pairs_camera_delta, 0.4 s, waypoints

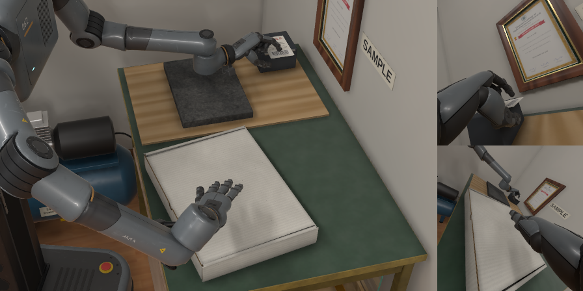R -13 179 1501, 9 57 82, 28 -80 53, 27, tips 59 103 74, 33 140 101, 6 153 102, -22 144 97. L 165 -280 2036, 78 31 54, -44 89 13, 24, tips 17 -17 124, 26 -72 125, 6 -44 75, -13 -40 67. Camera 2077, 0 -75 -67

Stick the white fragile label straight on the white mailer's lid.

R: position x=+0 y=+0 z=+0 grip=-1 thumb thumb_x=+0 thumb_y=+0 thumb_z=+0 index index_x=+1 index_y=+3 index_z=-4 middle middle_x=+0 middle_y=+0 middle_z=+0 ring ring_x=+0 ring_y=+0 ring_z=+0 | L: position x=+0 y=+0 z=+0 grip=-7 thumb thumb_x=+0 thumb_y=-4 thumb_z=+0 index index_x=-1 index_y=+7 index_z=+0 middle middle_x=+0 middle_y=+0 middle_z=+1 ring ring_x=+0 ring_y=+0 ring_z=+1
